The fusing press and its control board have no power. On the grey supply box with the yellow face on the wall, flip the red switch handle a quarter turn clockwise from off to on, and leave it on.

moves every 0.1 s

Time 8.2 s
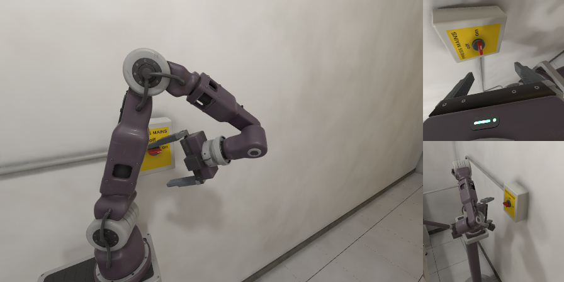C519 R463559360414539533538592490110e470499332

hold
R501501498
hold
hold
hold
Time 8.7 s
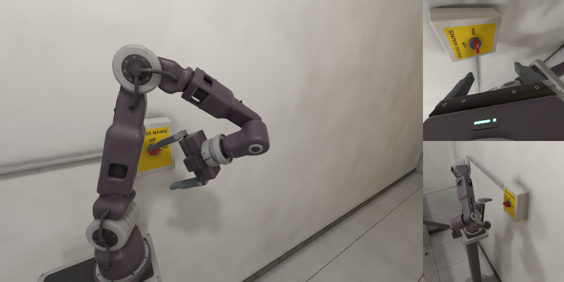C519 R464559358416543535541590489110e468498331

hold
hold
hold
hold
hold
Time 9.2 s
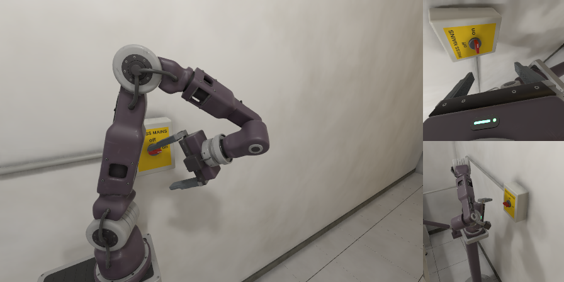C519 R464559358416543534541590489110e468498331

done
